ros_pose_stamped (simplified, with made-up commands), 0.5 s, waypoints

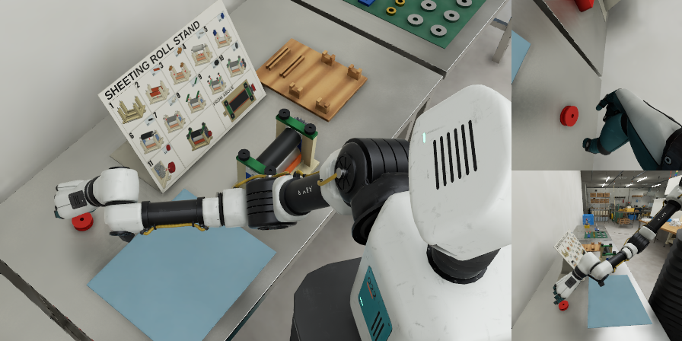R 533 -539 78, 10 -59 -80, 99 16 0, 41, tips 15 8 125, 15 85 126, 6 44 75, -10 40 67, -22 39 60. Base. Camera 282 245 1233, -12 -56 -82, -98 22 0
pose: {position: {x: 0.5330, y: -0.5391, z: 0.0776}, orientation: {x: 0.613, y: 0.724, z: -0.204, w: 0.241}}
gripper: {position: 0.0411}
thumb: {thumb_x: 0.0150, thumb_y: 0.0083, thumb_z: 0.1245}
index: {index_x: 0.0151, index_y: 0.0853, index_z: 0.1259}
middle: {middle_x: 0.0062, middle_y: 0.0437, middle_z: 0.0745}
ring: {ring_x: -0.0098, ring_y: 0.0402, ring_z: 0.0666}
little: {little_x: -0.0215, little_y: 0.0393, little_z: 0.0601}
base: {forward: 0.0000, left: 0.0000, turn_left: 0.000}

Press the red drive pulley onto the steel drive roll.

pose: {position: {x: 0.5389, y: -0.5338, z: 0.0116}, orientation: {x: 0.614, y: 0.724, z: -0.204, w: 0.241}}
gripper: {position: 0.0408}
thumb: {thumb_x: 0.0149, thumb_y: 0.0086, thumb_z: 0.1245}
index: {index_x: 0.0151, index_y: 0.0855, index_z: 0.1259}
middle: {middle_x: 0.0062, middle_y: 0.0437, middle_z: 0.0746}
ring: {ring_x: -0.0098, ring_y: 0.0403, ring_z: 0.0668}
little: {little_x: -0.0214, little_y: 0.0393, little_z: 0.0602}
base: {forward: -0.0001, left: -0.0001, turn_left: 0.000}
